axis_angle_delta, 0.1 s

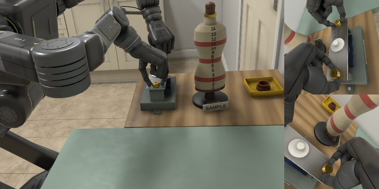R 465 -84 96, -1 -1 -100, 100 10 -1, 13, tips 16 27 124, 15 66 125, 6 45 63, -10 43 56, -22 42 51. L 465 76 97, 0 0 -100, -44 90 0, 15, tips 14 -27 124, 15 -68 126, 7 -45 63, -10 -43 56, -22 -41 51. Base. Camera 559 -919 518, -15 86 -48, 99 11 -10

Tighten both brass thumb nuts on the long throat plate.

right position: -0.1 0.0 0.0; rotation: 0.02 0.02 1.00 20.0; thumb: 0.0 0.0 0.0; index: 0.1 -0.1 0.0; middle: 0.0 0.0 0.0; ring: 0.0 0.0 0.0; little: 0.1 -0.1 0.0
left position: -0.1 -0.1 0.0; rotation: 0.00 0.00 1.00 19.5; gripper: 1.5; thumb: 0.0 0.1 0.0; index: 0.0 0.0 0.0; middle: 0.0 0.1 0.4; ring: 0.0 0.1 0.2; little: 0.0 0.1 0.2
base: 0.0 0.0 0.0
